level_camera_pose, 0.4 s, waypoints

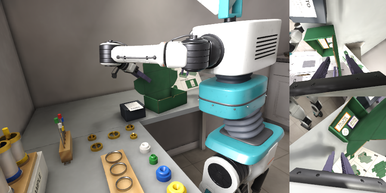R 258 268 1235, -26 97 -3, -87 -21 45, 26. L -17 258 1102, 65 64 41, -55 2 83, 64. Base. Camera 441, -3 32 95, 100 9 0
R564567559474597497413479545026 L496564525565564541445502583064 B500500500

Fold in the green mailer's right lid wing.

R559564571469593481426489566016
